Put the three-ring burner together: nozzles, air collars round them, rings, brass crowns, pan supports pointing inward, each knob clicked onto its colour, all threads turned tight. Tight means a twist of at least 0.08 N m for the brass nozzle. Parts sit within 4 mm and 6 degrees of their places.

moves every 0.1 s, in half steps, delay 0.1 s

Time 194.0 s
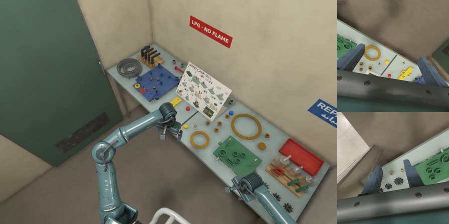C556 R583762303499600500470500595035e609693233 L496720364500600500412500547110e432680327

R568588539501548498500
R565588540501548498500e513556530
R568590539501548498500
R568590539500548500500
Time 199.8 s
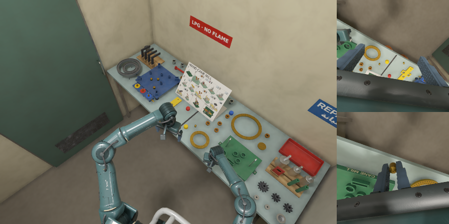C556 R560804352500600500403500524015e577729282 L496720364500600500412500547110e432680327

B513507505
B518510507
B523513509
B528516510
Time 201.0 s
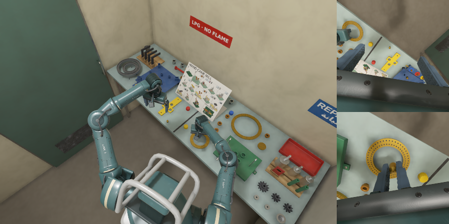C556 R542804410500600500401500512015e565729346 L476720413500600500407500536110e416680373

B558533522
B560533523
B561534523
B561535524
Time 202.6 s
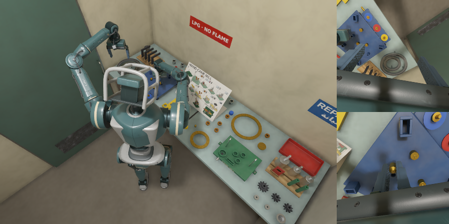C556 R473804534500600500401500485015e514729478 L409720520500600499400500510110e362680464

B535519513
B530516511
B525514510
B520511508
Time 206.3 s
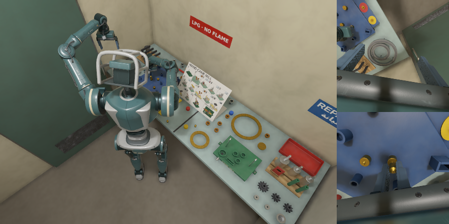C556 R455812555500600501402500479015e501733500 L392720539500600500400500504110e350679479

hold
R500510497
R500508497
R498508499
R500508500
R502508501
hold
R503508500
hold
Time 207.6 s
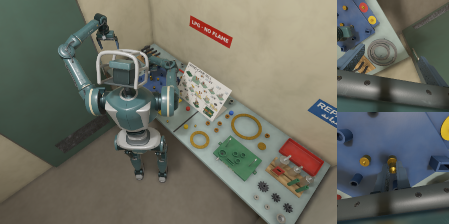C556 R455812555500600501402500479015e502733500 L391720539500600500400500504110e350680479

R502508494
R499508494
R498506499
R499504502
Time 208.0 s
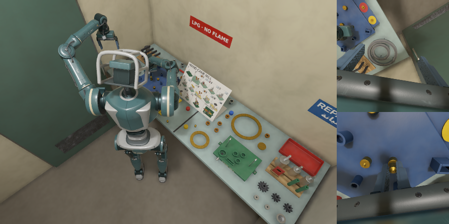C556 R456813554500600500402500479015e502733500 L392720539500600500400500504110e350680479

hold
R500506500
hold
R500508500
hold
R500508500499500502500
hold
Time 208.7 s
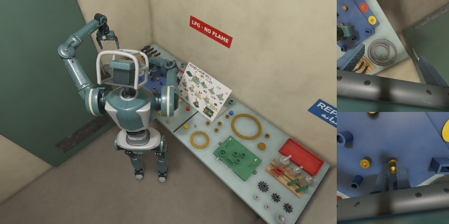C556 R456813554500600500402500479015e502733500 L392720539500600500400500504110e350679479

hold
hold
R500508497
R498508499
R497508500
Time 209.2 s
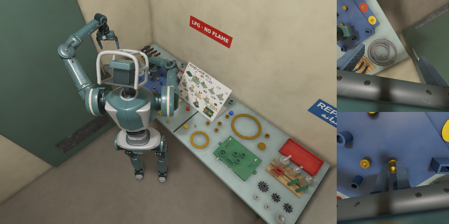C556 R456813554500600500402500479015e502733500 L392720539500600500400500504110e350680479

hold
R499506502
R500508503
R502508501
R502506501
hold
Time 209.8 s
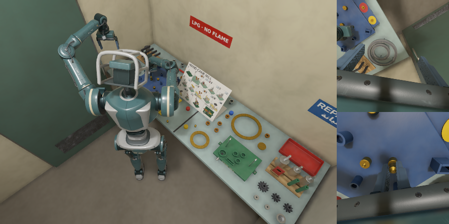C556 R456813554500600500402500479015e502734500 L391720539500600500400500504110e350680479

R503506500
R502508497
R502506497498500499500
R501508496
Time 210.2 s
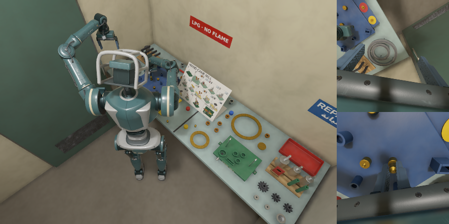C556 R456813554500600500402500479015e502733500 L392720539500600500400500504110e350680479

hold
R499508494
R498508493
R496508495
hold
R494508495
R492508497
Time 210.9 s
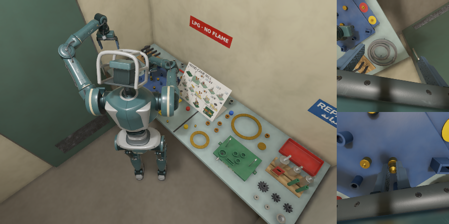C556 R456813554500600500402500480015e501733500 L392720539500600500400500504110e350680479

R494508498
R493508500
R494508501
R493508502
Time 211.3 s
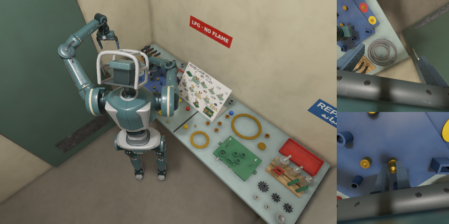C556 R456813554501600500402501480015e501734500 L392720539500600500400500504110e350680479

R495508504
R496506505
hold
R499506504
R501506506
R502506504
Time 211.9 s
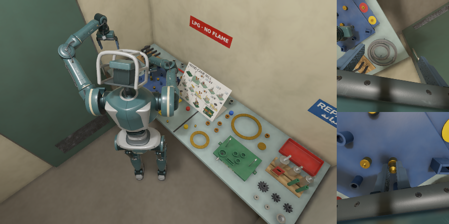C556 R456813554500600499402500479015e500734500 L392720539500600500400500504110e350680479

R505506504
hold
R506506502
R508506499
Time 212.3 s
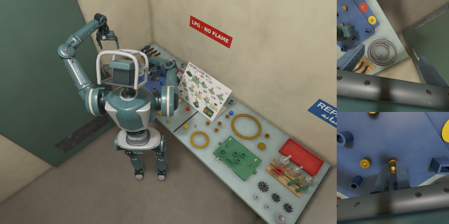C556 R456813554500600499402500479015e501734500 L391720539500600500400500504110e350680479

R507506498
R508508496
R509508494
R508508493
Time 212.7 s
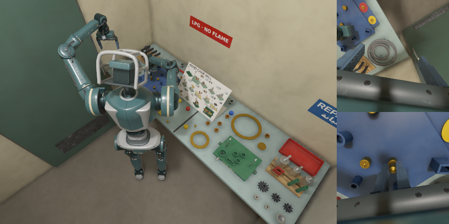C556 R456813554499600500402499479015e503733500 L391720539500600500400500504110e350680479

R507508490
R500500500500500500500
hold
hold
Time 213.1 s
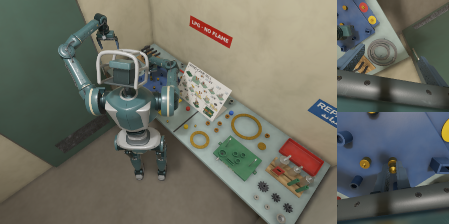C556 R456813554499600501402499479015e503733500 L392720539500600500400500504110e350680479

R503500500
hold
R503500500500512500500
R501500498499554502500
R501500498499596502500
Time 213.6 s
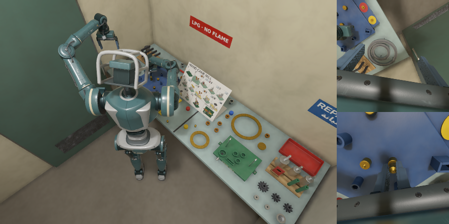C556 R456813554499600501400499497015e503733500 L392720539500600500400500504110e350679479

R501500498499612502500
R501500498499616502500
R503500500499616502500
R503500500498618503500
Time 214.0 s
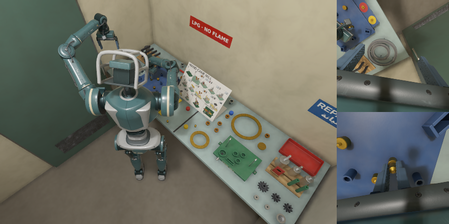C556 R455813554499600501433498574015e502733500 L391720539500600500400500504110e350679479

R503500500499616502500
R503500500499616502500e497488500
R504500498497618500500
R504500498497616500500
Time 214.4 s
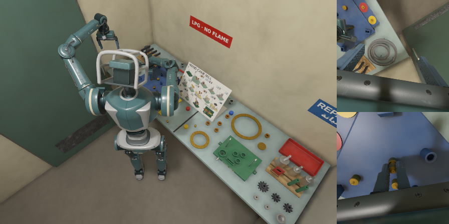C556 R455813555498600501515499599015e501731500 L391720539500600500400500504110e350679479

R504500498497616500500
R502500497497616500500
R504500495497618500500
R504498495497618500500
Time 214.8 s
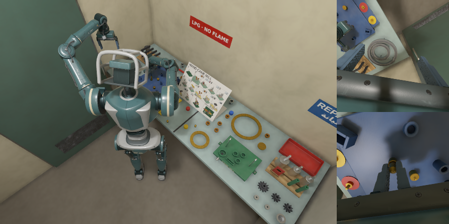C556 R455813555499600502586500551015e501730500 L392720539500600499400500504110e350679479

R504498495497616500500e494488501
R502498494497616500500
R501498496499616502500
R501498496498616503500
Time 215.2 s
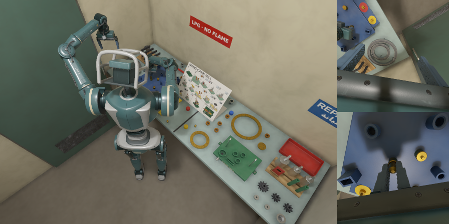C556 R456813555500600502594501466015e500728500 L392720539500600499400500504110e350679479

R501498496498616503500
R501498496496616502500
R499498494498616503500
R499498494499618502500
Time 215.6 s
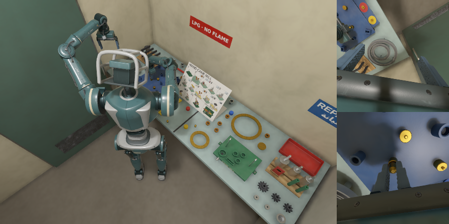C556 R456813555499600501534501406015e499727500 L392720539500600499400500504110e350679479

R498498496499618502500
R498498496499606502500
R500498497499562502500
hold
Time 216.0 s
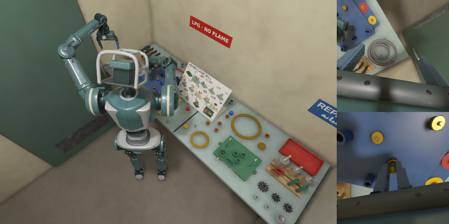C556 R456814555500600501464501407015e498725500 L392720539500600500400500504110e350679479

hold
R498498499499492502510
R498498499500452500506
R498498499500408500500
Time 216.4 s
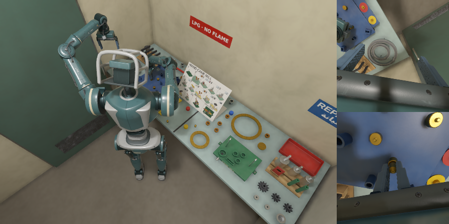C556 R456813554499600501478501402021e498725500 L392720539500600500400500504110e350679479

R500500500501388498500
R500502500501386498500
R500502500501384498500
R500500500501384498500
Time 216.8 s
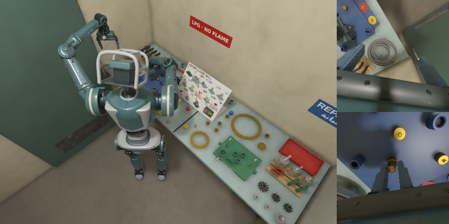C556 R456814554499600501561501421021e500728500 L392720539500600500400500504110e350679479

R500500500501386498500
R500502500501386498500
R500500500501386498500
R500500500501386498500
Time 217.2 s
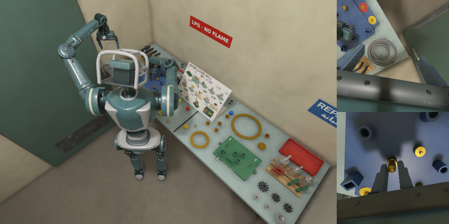C556 R456814554499600501600501496021e501730500 L392720539500600500400500504110e350679479

R500500500501384498500
R500500500501384498500
R500500500500386500500
R500500500500384500500
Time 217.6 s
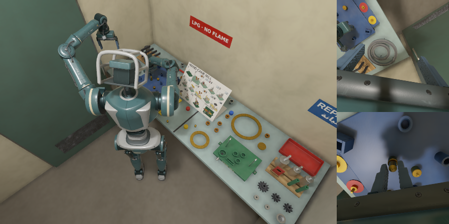C556 R456814554499600501567500575021e502732500 L392720539500600500400500504110e350679479

R500500500501384498500
R500500500501386498500
R500500500501384498500
R500500500501384498500
